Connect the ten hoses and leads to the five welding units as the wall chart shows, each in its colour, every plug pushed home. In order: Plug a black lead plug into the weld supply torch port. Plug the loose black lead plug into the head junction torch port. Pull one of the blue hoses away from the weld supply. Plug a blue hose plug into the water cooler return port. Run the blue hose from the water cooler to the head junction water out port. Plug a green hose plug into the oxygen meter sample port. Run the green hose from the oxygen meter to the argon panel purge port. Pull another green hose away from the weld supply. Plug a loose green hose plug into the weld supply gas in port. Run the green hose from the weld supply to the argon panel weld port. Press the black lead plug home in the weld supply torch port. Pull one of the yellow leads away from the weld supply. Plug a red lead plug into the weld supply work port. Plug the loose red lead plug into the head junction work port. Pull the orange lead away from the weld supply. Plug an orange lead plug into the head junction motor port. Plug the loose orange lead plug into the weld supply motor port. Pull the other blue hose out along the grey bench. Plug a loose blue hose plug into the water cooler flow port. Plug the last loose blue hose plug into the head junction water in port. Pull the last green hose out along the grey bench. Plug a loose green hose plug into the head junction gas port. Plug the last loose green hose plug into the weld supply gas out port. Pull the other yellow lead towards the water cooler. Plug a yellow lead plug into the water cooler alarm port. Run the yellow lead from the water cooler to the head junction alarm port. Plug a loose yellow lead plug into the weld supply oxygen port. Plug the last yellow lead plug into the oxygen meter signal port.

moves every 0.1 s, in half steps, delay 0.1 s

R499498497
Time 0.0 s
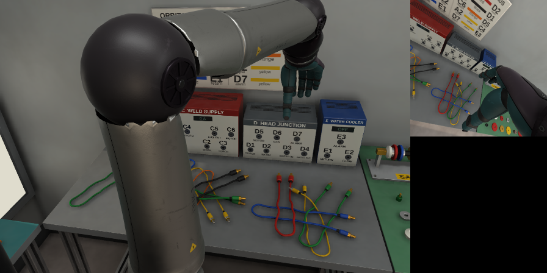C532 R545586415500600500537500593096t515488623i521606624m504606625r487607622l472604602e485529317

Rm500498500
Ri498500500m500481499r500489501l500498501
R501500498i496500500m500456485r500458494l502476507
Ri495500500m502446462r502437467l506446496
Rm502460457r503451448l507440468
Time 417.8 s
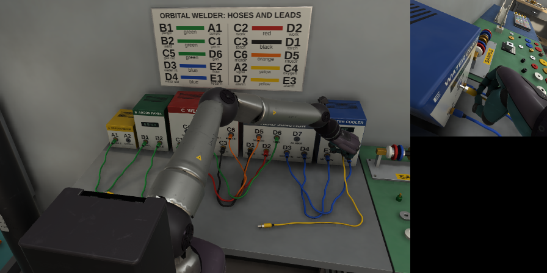C532 R611672484507594534598500479000t517538607i519553609m507544566r490542558l478541553e504596432

Rt501506497i501494496m500500499r500500499l500500499
Rm500500498r500501498
Rt501507496i501493495
R498494506t502508496i502492495m500501498l500501499
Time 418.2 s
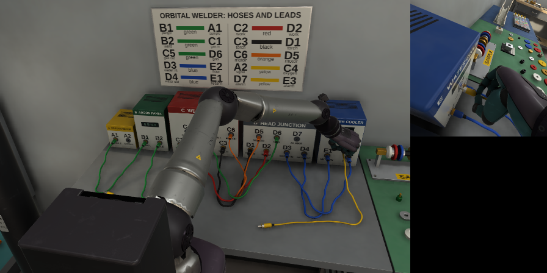C532 R610670484507594534598500479000t517538607i519553609m507544564r490543557l478541552e504595432

Rr500500499
Rt502509495i502491494
R496492509t501514492i501486491
R497490512t501515491i501486490
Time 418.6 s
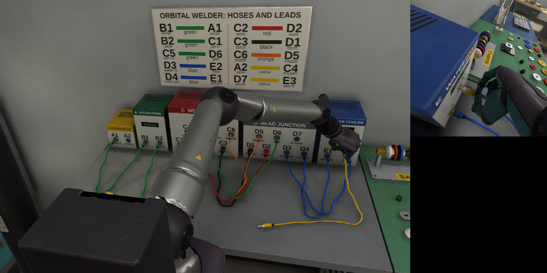C532 R611670484507594534598500479000t518538607i520553609m507545563r490543556l478542551e504595432

R496490514
R497490515
R496492517
R498492518
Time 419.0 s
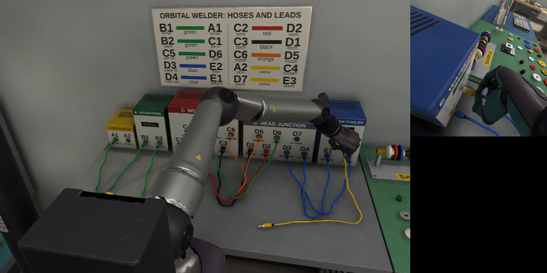C532 R610669485507594534598500479000t517538607i519553609m507545563r490543556l478542551e504595432

R497494519
R497494522
hold
hold
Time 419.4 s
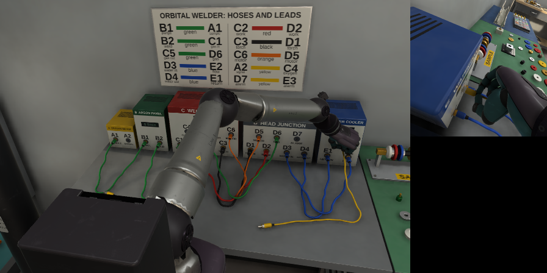C532 R611669486507594533598500479000t517538607i519553609m507545563r490543556l478542551e504596432

R500496507
R502498501
R502498497
R502498494
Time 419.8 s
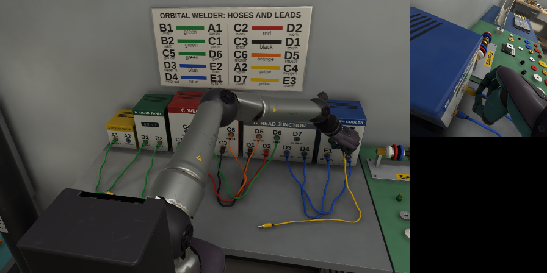C532 R611669486507594534598500479000t517538607i519553609m507545563r490543556l478542551e504596432

hold
hold
hold
Rt502511494i502489493
Rt501507496i501492495
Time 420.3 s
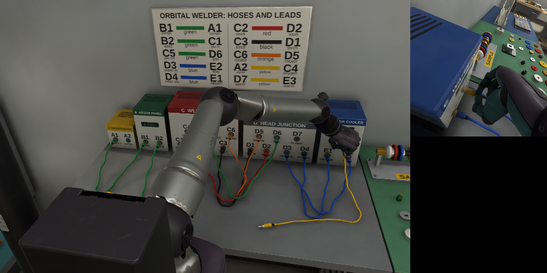C532 R611669486507594534598500480000t517538607i519553609m507545563r490543556l478542551e504595432

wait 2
R501498498t501504497i501497497m500500502r500499502l500499501
Rt501498499i500504499m500498506r500498506l501498505
Rt500494501i499509499m500497508
R500498500t500493502i499510500m500499508r500499507
Rt500495500i499506500l500500502
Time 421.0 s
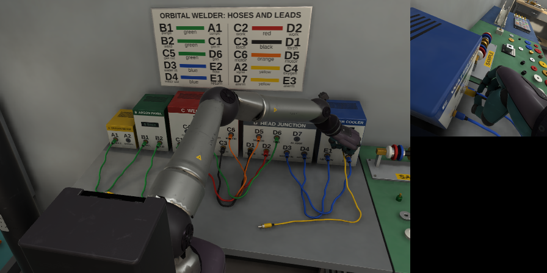C532 R611669486507594534598500479002t518534607i518559607m507543570r490541562l478540555e504596432

Rt500498499m499501504r500499503
Rt500500499l500500502
Rm500500501r500500501
R498494496l501499502
R494476491500498500500t500503499i500497499m500500499r500500499l501499501
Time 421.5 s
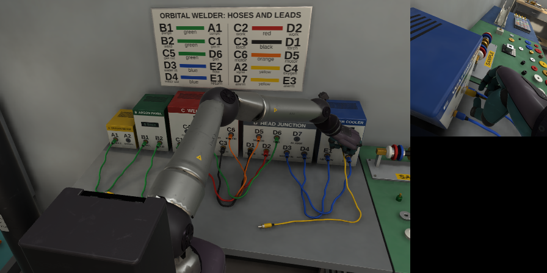C532 R611669486507594534598500479007t517531607i518563608m506543574r490540566l478540558e504596432

R484458480500494500500t500501500i500499500m500501500r499500500l501499501
R459456449503476499500t500503499i500498499m500500499r500500499
R431468419503458499500t500499500i500500501m500500501r500500501l500500501
R416484406502446501500
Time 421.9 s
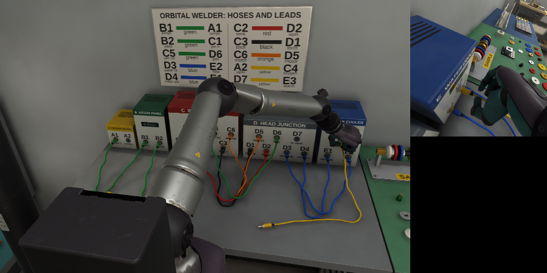C532 R608664482505593535599500486004t518533606i518562607m506544573r490540566l479539559e503588430

R412494411502442501500
R416498424500440500500e591368335
R421496431501440498500e604402319
R426492435501440498500e608434313
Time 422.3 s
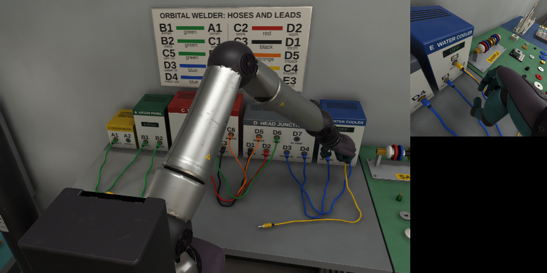C532 R594664467493593536599501517006t517532606i518562608m506543574r490540567l479539560e511562410

R430490435503440499500e604460312
R433488434503438499500e590482322
R423490423504426501500e577496324
R410492407503412502500e560506329
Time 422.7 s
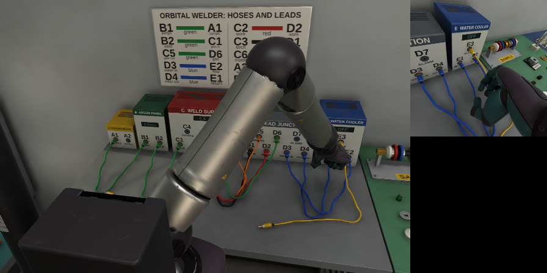C532 R582663457482593532588500548006t517532606i518562608m506543574r490540567l479539560e527553381

R397494394505400503500e540508347
R388496386505394503500e523508374
R383508383504394505500e516510406
R381524386503398507500e518516433
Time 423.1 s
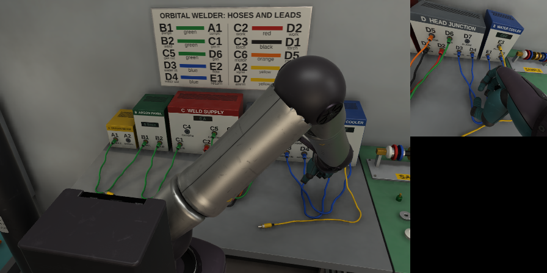C532 R566663440468593519551500586006t517532606i518562608m506543574r490540567l479539560e535553357

R396560408503406507500
R416596438500416507500
R443608467500434507500
R462600485499454504500
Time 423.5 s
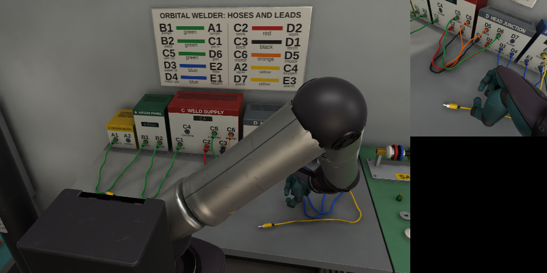C532 R550672426461592502503499600006t517532606i518562608m506543574r490540567l479539560e540558348

R480568494
R488536497
hold
R497504498
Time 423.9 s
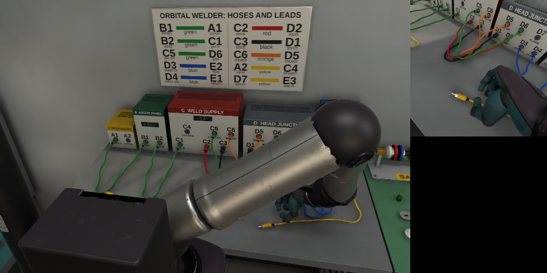C532 R546683425460591496488499599006t517532606i518562608m506543574r490540567l479539560e548568352

hold
hold
R488514497500498500500
R479528496
R473542494499496502500
